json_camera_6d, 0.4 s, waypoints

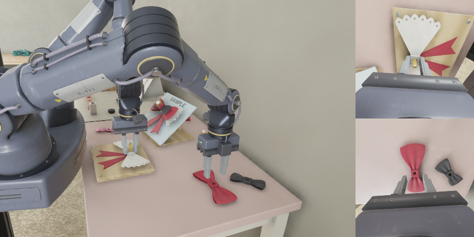R 110 158 755, -5 93 36, 92 -10 37, 42. L -166 109 891, -5 93 35, -93 9 -36, 25. Base. Camera 467, 5 -93 -36
{"right": {"position": [0.110, 0.158, 0.755], "rotation": [-0.379, -0.349, 0.857, 0.924, -0.097, 0.370], "gripper": 0.042}, "left": {"position": [-0.166, 0.109, 0.891], "rotation": [0.367, 0.346, -0.863, -0.929, 0.090, -0.359], "gripper": 0.025}, "base": [0.000, 0.000, 0.000]}

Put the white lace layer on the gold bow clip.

{"right": {"position": [0.110, 0.158, 0.755], "rotation": [-0.379, -0.349, 0.857, 0.924, -0.096, 0.370], "gripper": 0.042}, "left": {"position": [-0.166, 0.108, 0.891], "rotation": [0.368, 0.346, -0.863, -0.929, 0.090, -0.359], "gripper": 0.042}, "base": [0.000, 0.000, 0.000]}
